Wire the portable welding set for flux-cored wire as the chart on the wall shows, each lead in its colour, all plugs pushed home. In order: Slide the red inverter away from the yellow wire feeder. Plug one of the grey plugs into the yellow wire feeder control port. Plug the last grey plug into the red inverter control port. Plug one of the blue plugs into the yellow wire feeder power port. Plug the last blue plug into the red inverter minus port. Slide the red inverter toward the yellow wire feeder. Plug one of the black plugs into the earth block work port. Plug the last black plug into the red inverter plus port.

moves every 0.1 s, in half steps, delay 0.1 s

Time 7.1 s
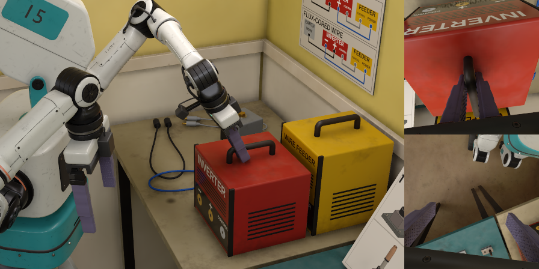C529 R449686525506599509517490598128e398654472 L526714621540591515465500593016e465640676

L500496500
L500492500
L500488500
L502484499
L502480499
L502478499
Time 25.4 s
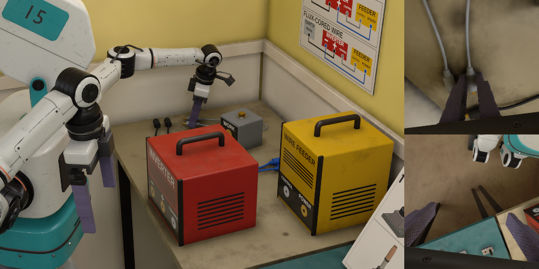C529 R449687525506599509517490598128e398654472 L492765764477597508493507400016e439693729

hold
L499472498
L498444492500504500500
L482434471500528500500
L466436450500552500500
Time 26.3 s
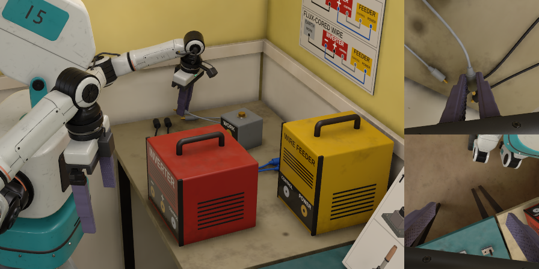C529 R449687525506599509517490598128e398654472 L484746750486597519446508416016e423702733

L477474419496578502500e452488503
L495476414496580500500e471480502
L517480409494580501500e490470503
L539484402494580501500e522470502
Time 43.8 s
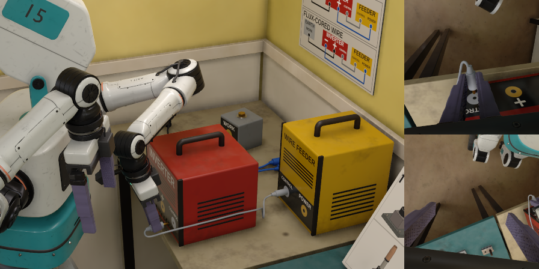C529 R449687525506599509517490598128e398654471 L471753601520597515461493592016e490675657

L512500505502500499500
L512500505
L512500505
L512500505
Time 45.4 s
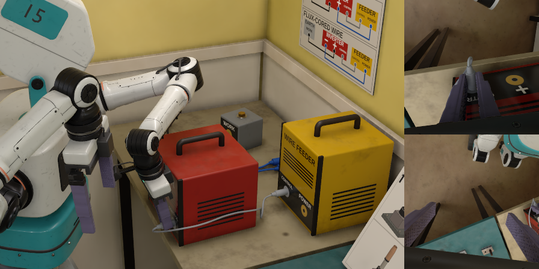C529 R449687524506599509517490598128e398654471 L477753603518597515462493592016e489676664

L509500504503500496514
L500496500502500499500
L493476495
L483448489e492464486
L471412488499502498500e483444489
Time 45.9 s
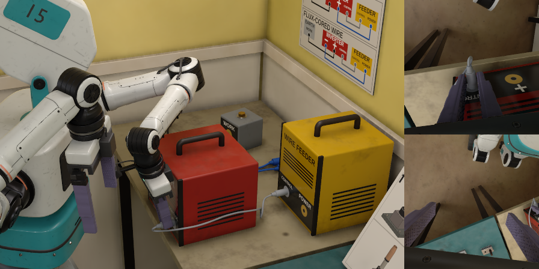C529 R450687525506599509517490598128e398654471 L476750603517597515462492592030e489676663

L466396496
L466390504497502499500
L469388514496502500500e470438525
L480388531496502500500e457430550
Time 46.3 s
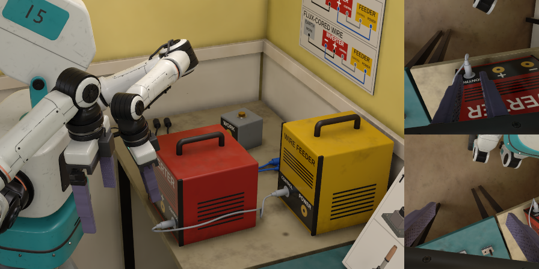C529 R449687525506599509517490598128e398654471 L468724603519597512464495593030e483659665

L498392547497502499500e445432570
L518406563497502499500e440448587
L538418575e438468596
L554432584499498498500e441484593
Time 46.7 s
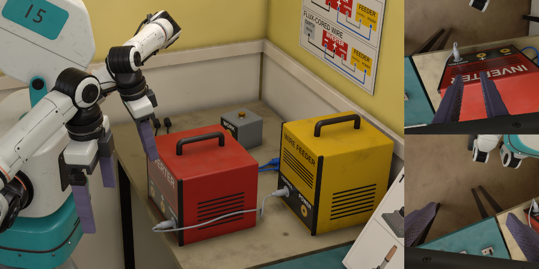C529 R449687525506599509517490598128e398654471 L470705614520598509465498594030e474649678

L562444587e440492584
L570460589e444500573
L579476589501500497500e463520563
L586492588e473528555
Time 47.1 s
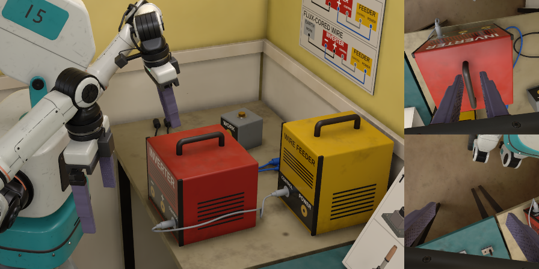C529 R449687525506599509517490598128e398654471 L486693636520598508465500594030e459650701

L589506586501502497500e480532547
L592518583502502495500e492540540
L592528578502502495500e500544534
L592538575500502496500e502544529
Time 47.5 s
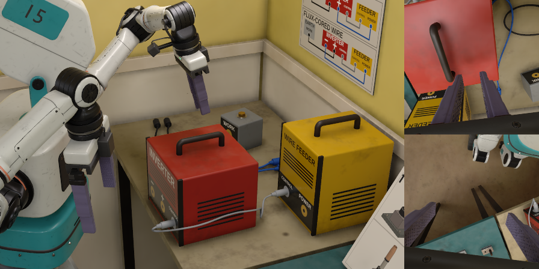C529 R449686525506599509517490598128e398654471 L506696654522597507466501594030e456658710

L593546573500502496500e502540521
L593552568502502495500
L591556565
L591562560503502496500
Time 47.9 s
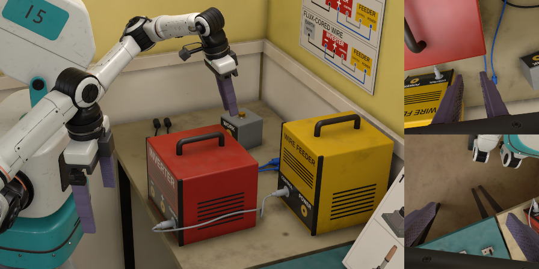C529 R449687525506599509517490598128e398654472 L525707669524597506468502595030e458666714

L591568556
L588574550
L585578545504502498500
L583584542504502500500
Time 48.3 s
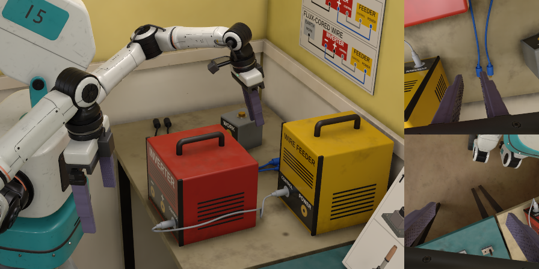C529 R449687525506599509517490598128e398654472 L544722681524597506469502595030e463672711

L581590536
L571594530504500498500
L559590525504500498500
L538574516
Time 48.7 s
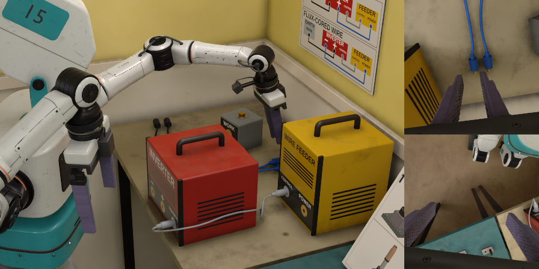C529 R449687525506599509517490598128e398654472 L559741688523597507470500595030e472678705

L520556508502500499500
L508530502
L502510499
hold
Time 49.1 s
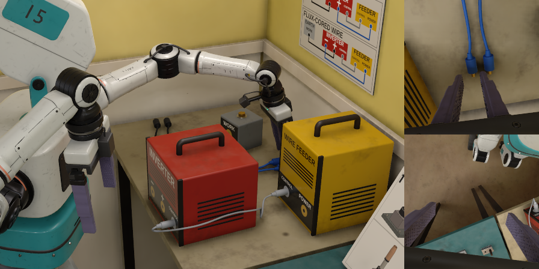C529 R449687525506599509517490598128e398654472 L562749689523597508470500595030e474681704

hold
L503522501500498500500
L504544503500496500500
L502558504
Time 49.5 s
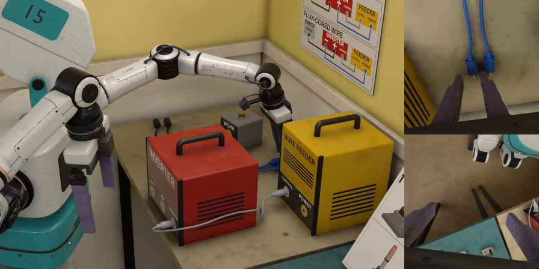C529 R449687525506599509517490598128e398654472 L562754689523597508468499595030e475683703

L501560502
L500550500
L500534500
L500516500
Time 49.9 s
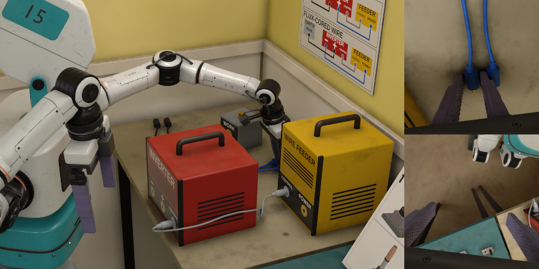C529 R449687525506599509517490598128e398654472 L562764689523597508468500595030e475688703

hold
hold
L500500500500498500470
Le499490498
hold
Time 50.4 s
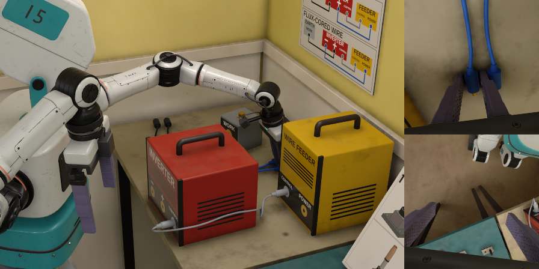C529 R449687525506599509517490598128e398654472 L562765689523597508467500594030e475688703

hold
hold
hold
hold
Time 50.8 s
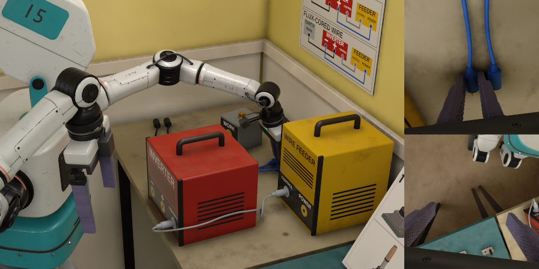C529 R449687525506599509517490598128e398654471 L562765689523597508467500594021e475687703

hold
L500472500
L495444498
L470428491
L440428482
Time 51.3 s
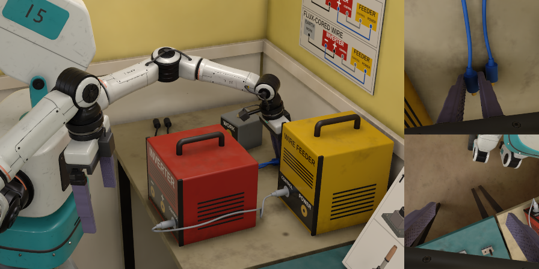C529 R450687525506599509517490598128e398654471 L560755688523597508467500594021e473683706

L420436477500498500500
L408446472
L409452460499498503500
L419456446
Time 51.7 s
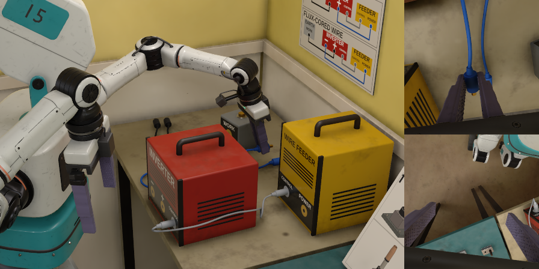C529 R449687525506599509517490598128e398654471 L541742682524597509466500594021e461679716

L448462424499498503500
L480470404e532466462
L513482393
L536490393
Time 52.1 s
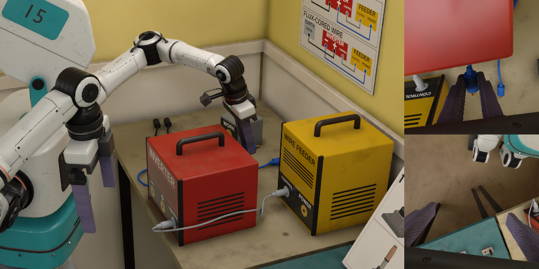C529 R449687525506599509517490598128e398654472 L536735663523597509465499594021e467673709

L541498394
L542502396
L542506396
L542512396
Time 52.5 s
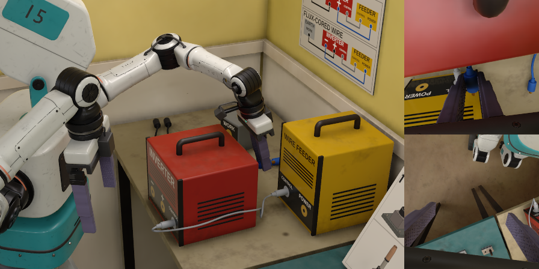C529 R449686525506599509517490598128e398654472 L545736639522597509465499594021e480671689

L541522399e539504407
L540534406e532512408
L536556424
L531572443
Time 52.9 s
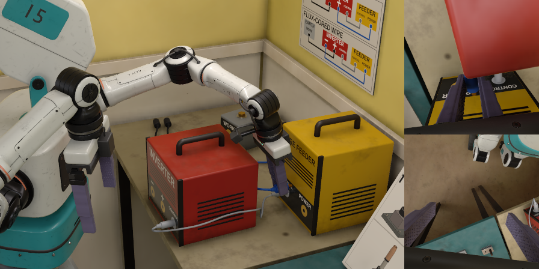C529 R449686525506599509517490598128e398654472 L553742621522597509465499594021e487672673

L522566468
L511548487
L505524497
hold
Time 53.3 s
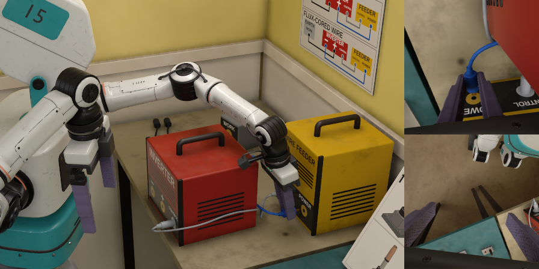C529 R449687525506599509517490598128e398654472 L557755615523597509465500594021e490680663

hold
L500500500
hold
L505502502499498498500
L510502502
L511502503
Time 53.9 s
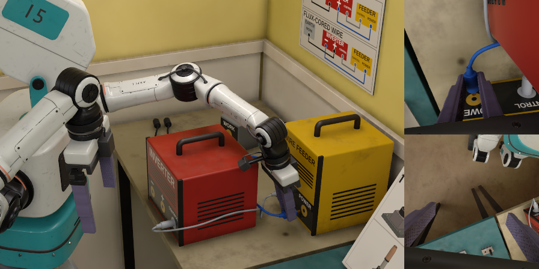C529 R449687525506599509517490598128e398654471 L558755615523597509465500594021e491681663

L510500502
L510500502
L510500502
L511500503
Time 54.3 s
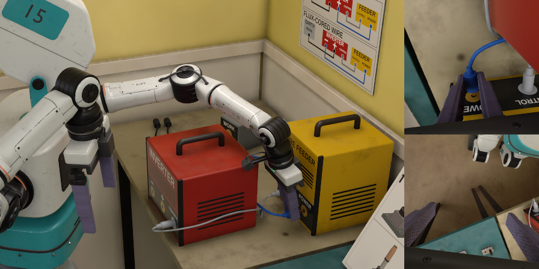C529 R449687525506599509517490598128e398654471 L560755615523597508465500594021e491681662

L511500503
L512500505
L514500506
L515500508
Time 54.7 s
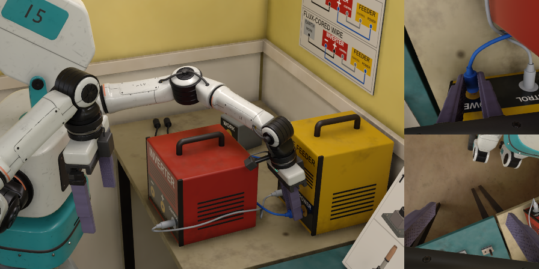C529 R449687525506599509517490598128e398654471 L562755616523597508465500594021e491682660

L515500508
L518500508
L522500511
L526502511
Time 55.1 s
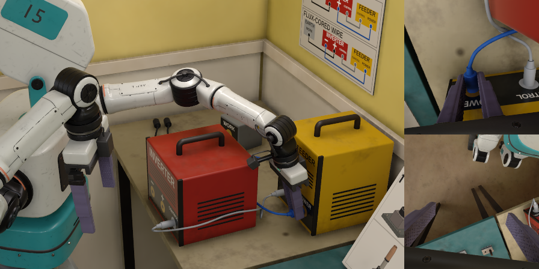C529 R449686525507599509517490598128e398654471 L562755616522597508465500594021e491683659

L524502510
hold
hold
L510500506501500497513
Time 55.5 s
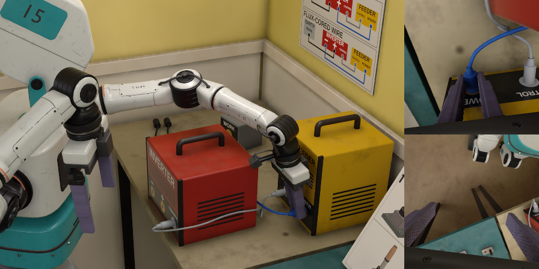C529 R449686525507599509517490598128e398654471 L563755617522597508465500594021e491683658

L501496502500500500539
L491474496
L480446492499500498540
L470416491501500497540
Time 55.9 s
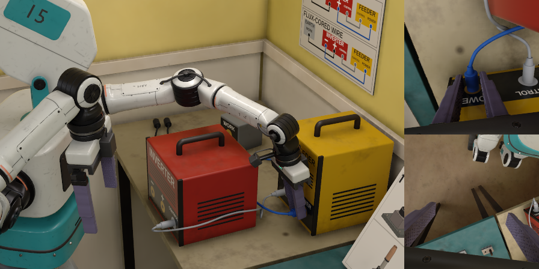C529 R450687525506599509517490598128e398654472 L562749616522597508465501594051e491680661

L466416500502502499540
L466426521500506500540
L464438547500512500537
L464460569500520500500e472472588
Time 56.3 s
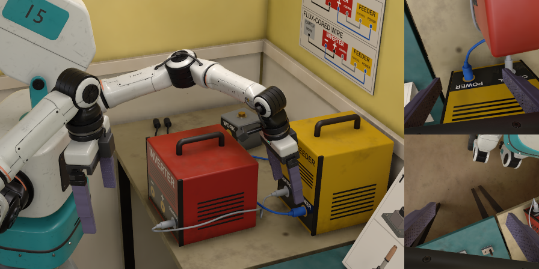C529 R449687525506599509517490598128e398654471 L554733620524597507470501595128e487670671

L467484583501526502500
L477500589501534502500
L492506586501542502500
L522510570501548502500
